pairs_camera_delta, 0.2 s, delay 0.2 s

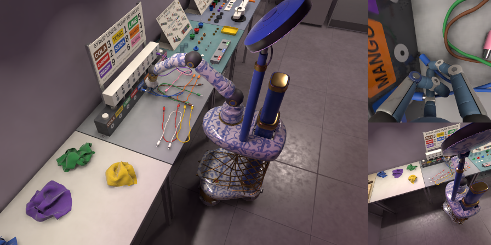R -243 -246 1967, -20 34 92, 45 87 -23, 14, tips 0 28 100, 10 0 145, -6 6 145. Base. Camera 2169, -1 -67 -74

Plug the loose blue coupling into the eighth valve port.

position x=+29 y=-56 z=-30 rotation rx=+11.2 ry=-4.6 rz=-8.7 grip=-4 thumb thumb_x=+0 thumb_y=+0 thumb_z=-1 index index_x=-15 index_y=-3 index_z=-8 middle middle_x=+10 middle_y=-10 middle_z=-7 | base forward=+0 left=+0 turn_left=+0.0
